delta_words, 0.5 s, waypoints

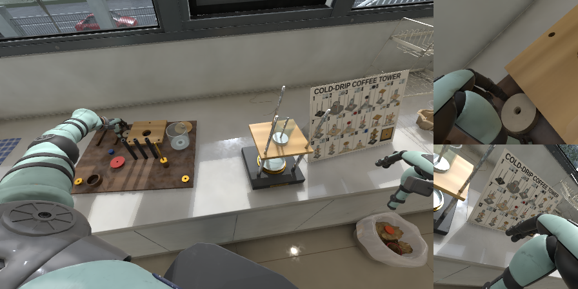R 342 330 160, 0 100 0, 38 0 93, 81, tips 13 -10 103, 18 89 104, 3 90 105. L -477 583 571, 18 98 0, 0 0 -100, 39, tips 13 -3 104, 13 -73 105, 6 -37 62. Base. Head 22 45. Camera 1384, -3 77 64, 100 4 0

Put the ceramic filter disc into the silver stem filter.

R right 0t500500500 L up 24 close 1t500498500i500500500m500500500 B500500500
